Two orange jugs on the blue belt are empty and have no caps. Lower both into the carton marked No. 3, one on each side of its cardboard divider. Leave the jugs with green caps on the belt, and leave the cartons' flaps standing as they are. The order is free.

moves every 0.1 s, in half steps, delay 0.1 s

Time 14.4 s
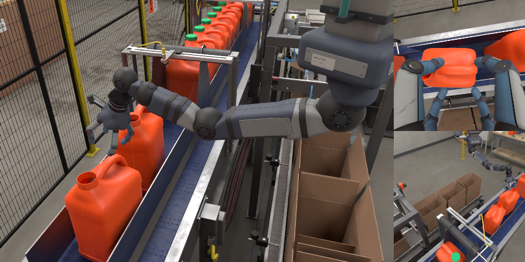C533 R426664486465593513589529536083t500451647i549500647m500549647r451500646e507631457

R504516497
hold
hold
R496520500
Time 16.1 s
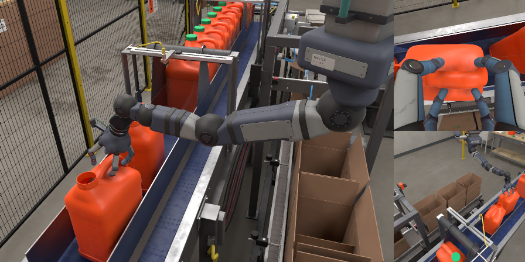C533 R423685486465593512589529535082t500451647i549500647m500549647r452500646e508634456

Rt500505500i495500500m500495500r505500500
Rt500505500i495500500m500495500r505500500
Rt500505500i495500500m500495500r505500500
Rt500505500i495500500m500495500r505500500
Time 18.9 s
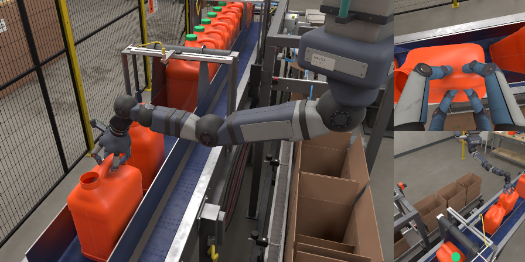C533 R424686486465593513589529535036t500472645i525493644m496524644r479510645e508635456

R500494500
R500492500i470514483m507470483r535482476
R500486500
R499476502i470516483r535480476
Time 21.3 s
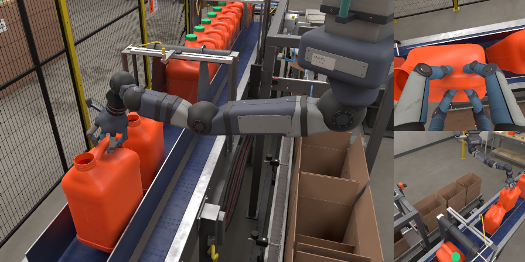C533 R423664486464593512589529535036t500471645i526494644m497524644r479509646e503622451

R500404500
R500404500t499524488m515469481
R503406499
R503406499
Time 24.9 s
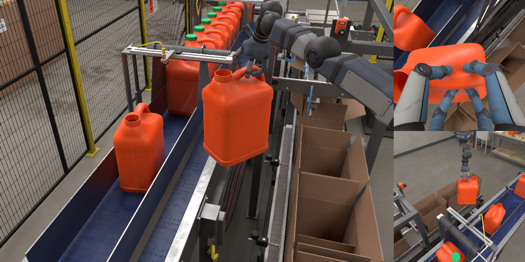C533 R549632557482593533590529468037t500471645i526493645m499524644r480510645e583586475

Rt498524487 B504548422
Rt498524487 B504549420
Rt498524487 B504549421
Rt498524487 B503548422
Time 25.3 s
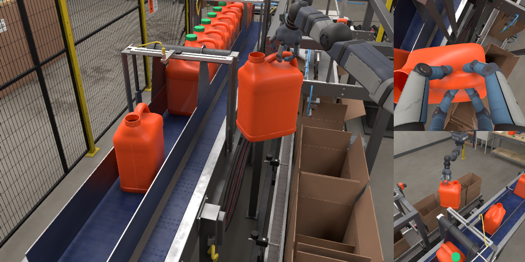C533 R589632594490593536580529447036t500471645i527493645m499524644r480510645e602586505

Rt498524487 B503547425
Rt498524487 B503545428
Rt498524487 B503542433
Rt498524487 B502538438
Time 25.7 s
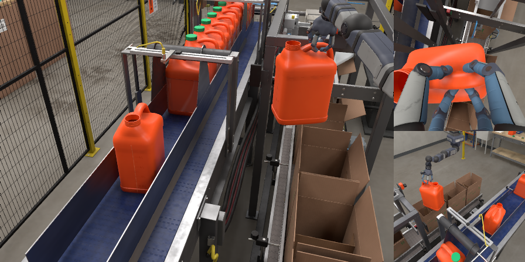C533 R628632617498593537567529432036t500471645i526493645m499524644r480510645e627586530

Rt498524487 B502533445
Rt498524487 B501529453
Rt498524487 B501524462
Rt498524487 B501519470
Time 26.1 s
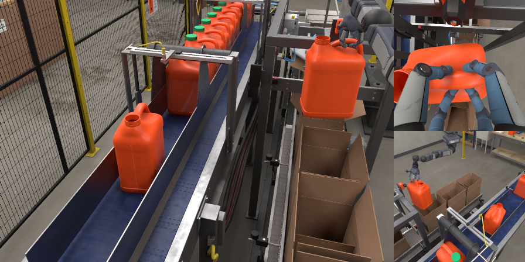C533 R668632630505593537554529421036t500471645i527493645m499524644r480510645e648586545

Rt498524487 B500512479
Rt498524487 B500506489
Rt498524487
Rt498524487
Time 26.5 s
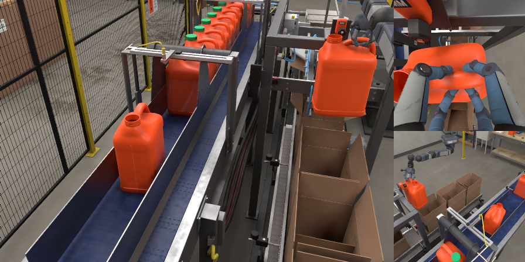C533 R680632632507593537549529418036t500471645i527493645m500524644r480510645e658586549

Rt498524487m517468478
Rt498524487
Rt498524487
Rt498524487
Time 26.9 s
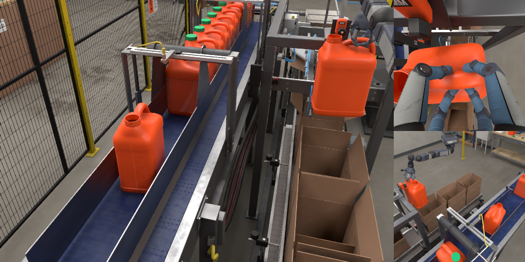C533 R679632632507593537549529418036t500471645i527493645m499524644r480510645e657586549

Rt498524487
Rt498524487
Rt498524487
Rt498524487
R497504505501500503500t498524487
R495516515502500505500t498524487
R494526517504500506500t498524487
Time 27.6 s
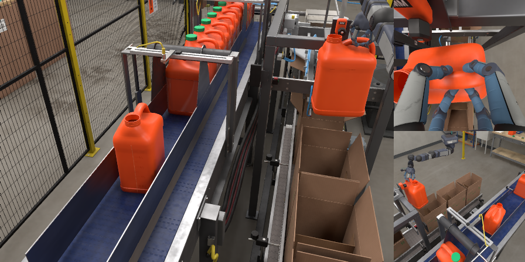C533 R679632633507593537549529418036t500471645i527493645m499524644r480510645e658587549

R495530511502502505500t498524487
R496532505500502504500t498524487
R499532497501502503500t498524487
R503534488500502500500t498524487
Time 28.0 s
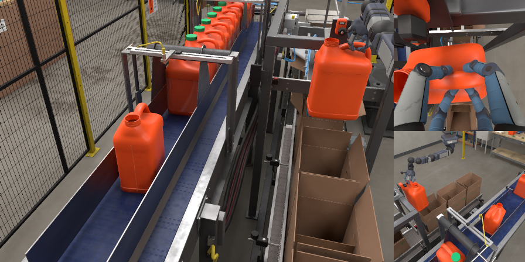C533 R678639635504593538547531418036t500471645i527493645m500524644r480510645e660598550

R505534485499504497500t498524487
R505536476499506497500t498524487
R498540462t498524487e552678474
R491542454500504500500t498524487
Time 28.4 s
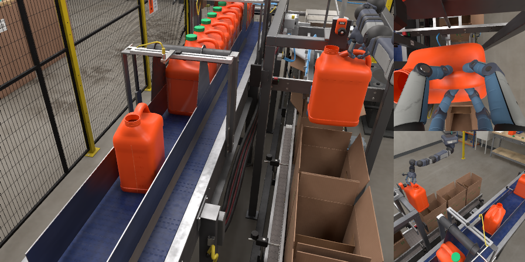C533 R679647632506592538545531416036t500471645i527493645m500524644r480510645e656602551

R489554439499504502500t498524487
R485558438497504501500t498524488
R490544451497504501500t498524487
R493530459t498524487i467525478
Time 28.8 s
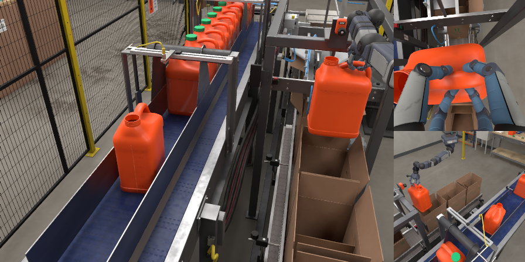C533 R678657622507593537543530415036t500472645i527493645m500524644r480510645e653609551

R495516469t498524487
R496500480t498524487
Rt498524487
Rt498524487
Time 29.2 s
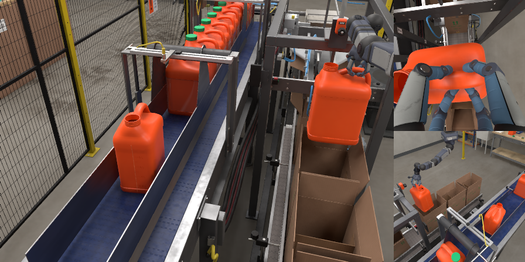C533 R677661618506594533542528414036t500472645i527493645m500524644r480510645e653611549

Rt498524487
Rt498524487
Rt498524487
Rt498524487
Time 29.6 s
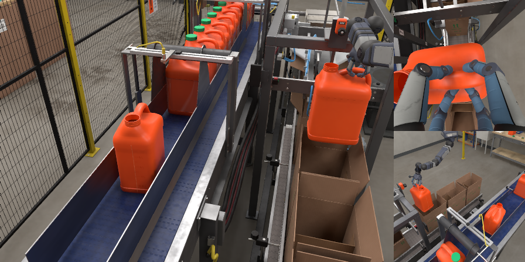C533 R676661617507593537542531415036t500472645i527493645m500524644r480510645e652613545

Rt498524487
Rt498524487m516468478
Rt498524487
Rt498525487r533472476
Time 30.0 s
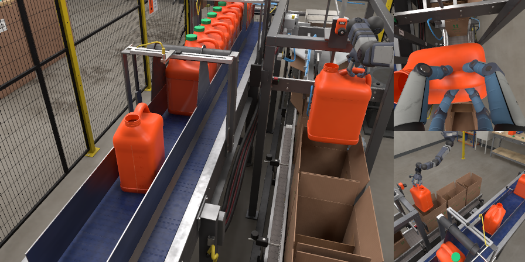C533 R676661617507593537542531415036t500472645i527493645m500524644r480510645e652613545

R504496502t498525487
Rt498524487
Rt498524487
Rt499525487
Rt499525487
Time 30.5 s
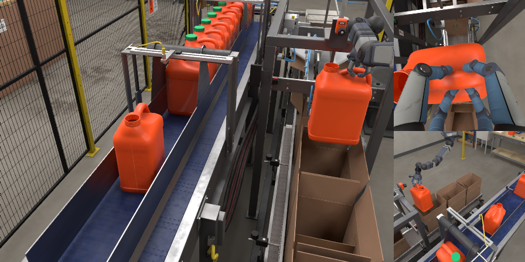C533 R677661617507593537542531415036t500472645i527493645m500524644r480510645e652613545

Rt499525487
Rt499524487
Rt499525487
R500500500t499525487
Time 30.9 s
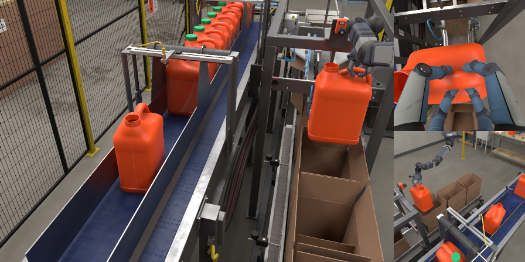C533 R677661617507593537542531415036t500472645i527493645m500524644r480510645e652613545

R500508500t499525487
R500518500501502503500t499525487
R500530500t499525487
R500536500t499525487
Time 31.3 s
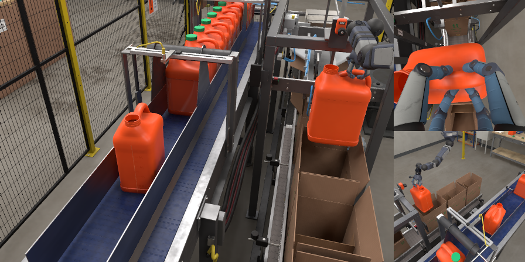C533 R677664617507593537541531414036t500472645i527493645m500524644r480510645e652616544

R500540500t499525487
R501540503502502501500t499525487
R501542503t499525487
R500542504t499525487
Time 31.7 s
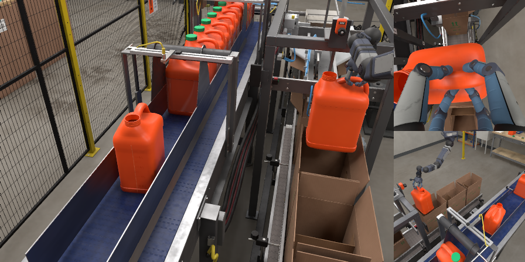C533 R677674617507593537540531414036t500472645i527493645m500524644r480510645e653626538

R500536504t499525487e530552459
R501526503t499525487e534538465
R499520497t499525487r532472476e529524476
R495518497t499525487m515468478
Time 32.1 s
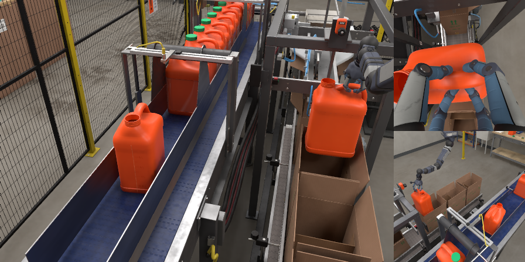C533 R678682618507593536540531414036t500472645i527493645m500524644r480510645e659634532

R487530505t499525487
R485546513t499525487
R491558514502502501500t499525487
R498564510t499525487
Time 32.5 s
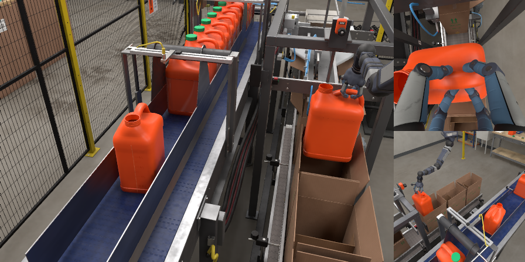C533 R676691619507593537540531414036t500472645i527493645m500524644r480510645e660636530

R501566507t499525487
R503572504t499525487
R501556503t499525487
R502524501t499525487
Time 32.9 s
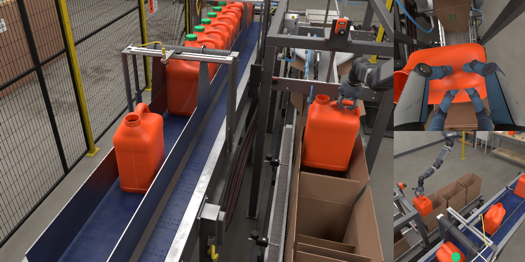C533 R676707620507593537539531414036t500472645i527493645m500524644r480510645e660632533

Rt499525487i467525479
Rt499525487
Rt499525487
R500500500t499525487r532472477
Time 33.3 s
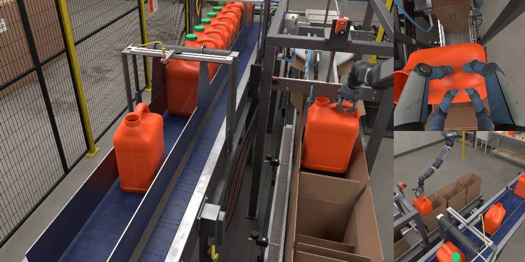C533 R676708620508592537539532414036t500472645i527493645m500524644r480510645e660631534

R499504502500500500500t499525487e497506501
R499512502t499525487e497514501
R499518502t499525487e500522500
R502526501t499525487e501530498
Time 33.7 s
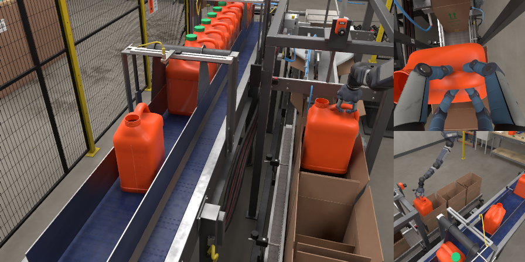C533 R676710620508592537540531414036t500472645i527493645m500524644r480510645e660632534

R502532501t499525487e501538498
R500538500t499525487e500540500
R499544502t499525487e500534504
R499548502t499525487e502532505
